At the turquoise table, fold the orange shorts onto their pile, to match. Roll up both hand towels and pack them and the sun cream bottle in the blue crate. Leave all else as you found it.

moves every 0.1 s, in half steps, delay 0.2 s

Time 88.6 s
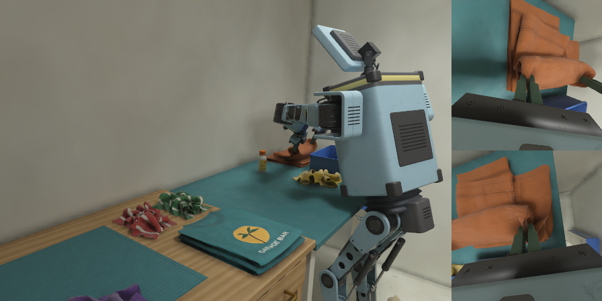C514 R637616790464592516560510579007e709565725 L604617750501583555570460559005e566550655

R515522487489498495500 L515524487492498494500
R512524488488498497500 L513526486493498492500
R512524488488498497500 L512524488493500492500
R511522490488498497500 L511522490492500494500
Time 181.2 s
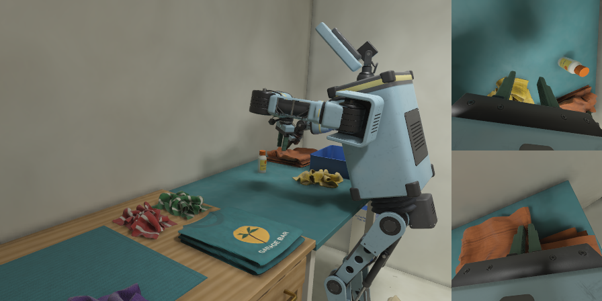C514 R597631812455581537572509569008e672570734 L568597674493599513476485596046e532531601

R500502500500500500503
R502482495
R502462490501500498503
R507442485
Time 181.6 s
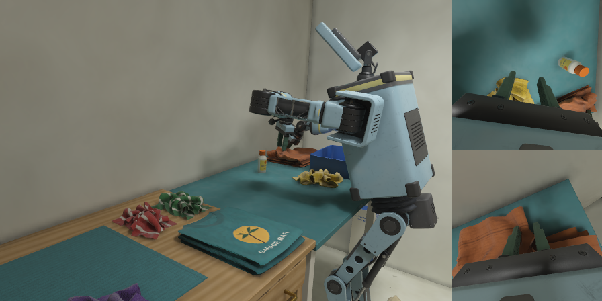C514 R597632812455581537572509569027e671571734 L568597674493599513476485596046e532531601

R506432478500500500504
R508436473496498494500
R507446466492494488504
R506450459491492485500
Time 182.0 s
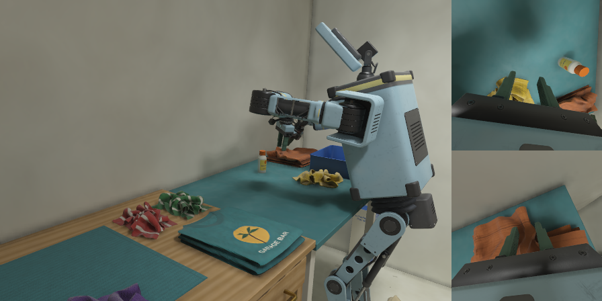C514 R598621809455581537572508569034e680567737 L568596674493599513476485596046e532531601

R503452451491492485504
R503450444491494485500
R502452437490494484504
R501454430490492482500
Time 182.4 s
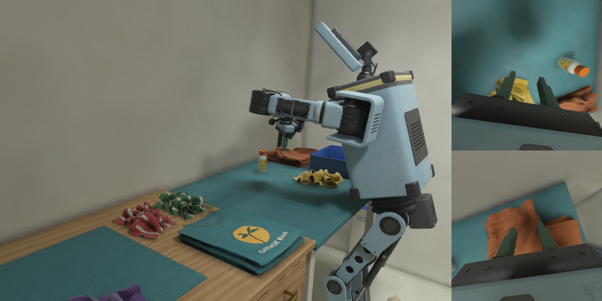C514 R600609800462587531570505572042e684562739 L568597674493599513476485596046e532531601

R498458422492492483504
R499458416491492485500e504476506
R500464419491494485500
R500476447493496490500
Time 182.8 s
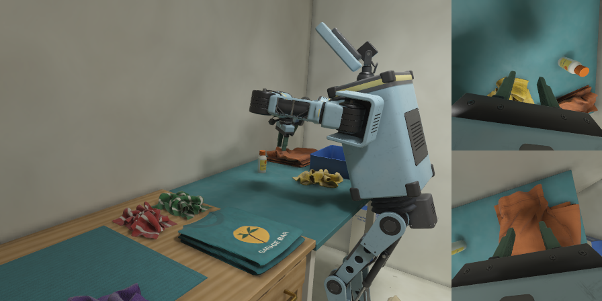C514 R600598783472593523566501575050e686556740 L568597674493599513476485596046e532531601

hold
hold
hold
R465518499508504497500
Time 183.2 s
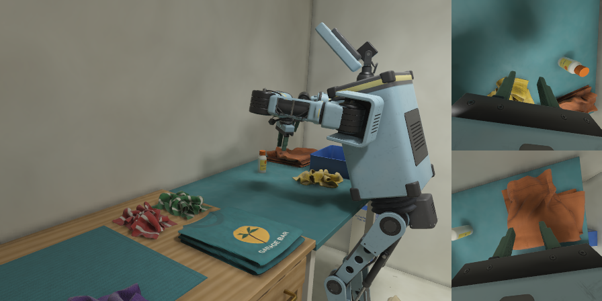C514 R600594774477595519564500577050e685555740 L568597674493599513476485596046e532532601

R431536501519506493500
R418546502522508490500
R424542503524510491503
R432542504524510491500
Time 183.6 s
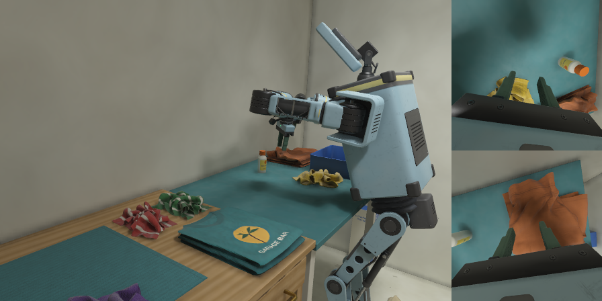C514 R591599774481594527566492575050e673557739 L568597674493599513476485596046e532532601

R440540506524508491500
R449538505523508493500
R457536507523508493500
R470534508523508493500
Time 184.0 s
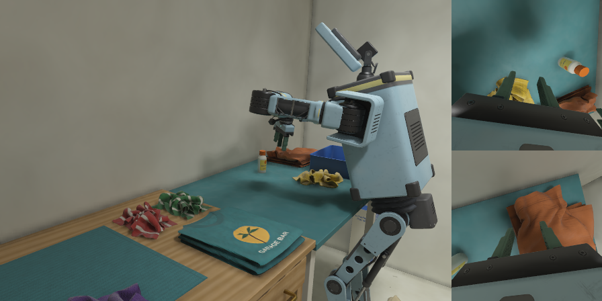C514 R578607775488590542569477568053e660560735 L568596674493599513476485596046e532531601

R478534510521508492500
R488534508513506495500
R492532507
R497532507
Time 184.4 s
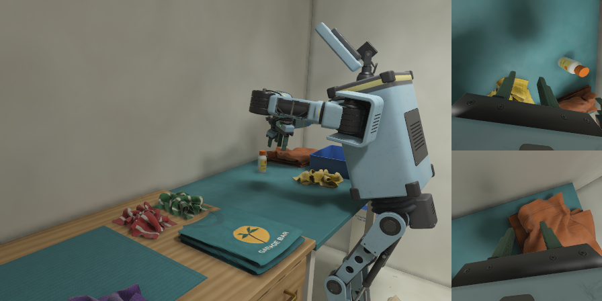C514 R571615776496583556572463559053e649562730 L568596674493599513476485596046e532531601

R497532507
R498530508
R500530509
R503530508
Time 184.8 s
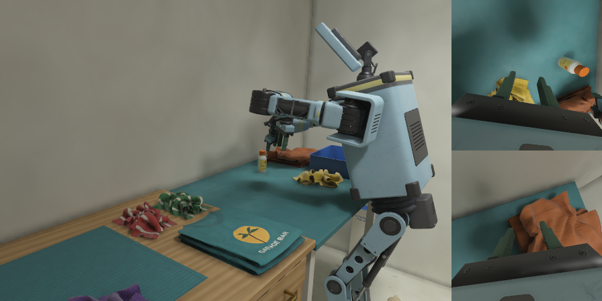C514 R570622778497581558572461558053e646565727 L568597674493599513476485596046e532531601

R505528509
R508524510
R510522511
R507514508
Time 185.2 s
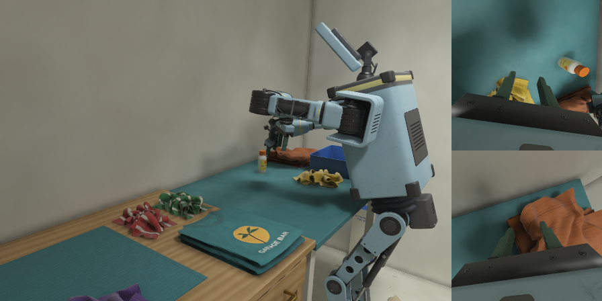C514 R571628780497581558572461558053e644567725 L568597674493599513476485596046e532531601

hold
R500500500
hold
R502502501500500500494
hold
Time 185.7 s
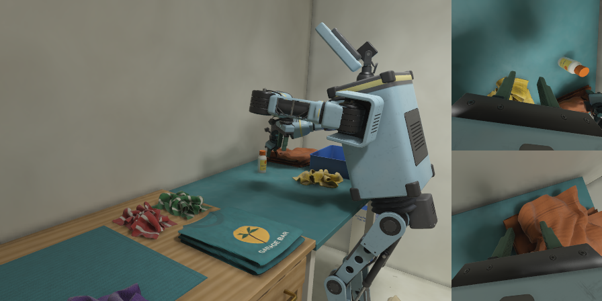C514 R572631781497581558572461558053e645569725 L568597674493599513476485596046e532531601

R503502503500500500489
R504502506
R504504506500500500493
R503504503
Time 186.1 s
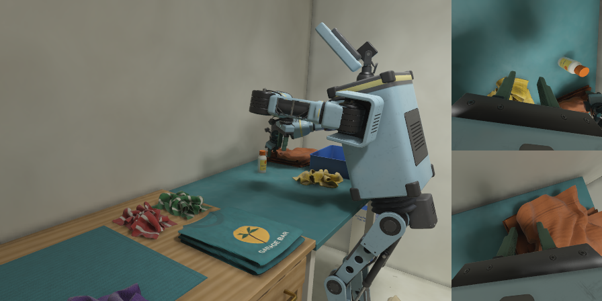C514 R572631782497581558572461558041e645569725 L568597674493599513476485596046e532532601

R503502503500500500494
R505502504
R505502504500500500493
R505504504
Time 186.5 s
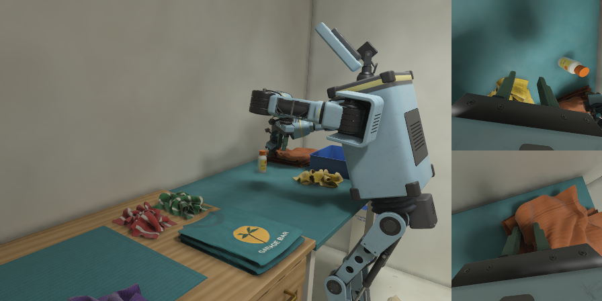C514 R573632782497581558572461558028e645569725 L568597674493599513476485596046e532532601

R504504506501500498492
R504504506
R503502503
R503502503
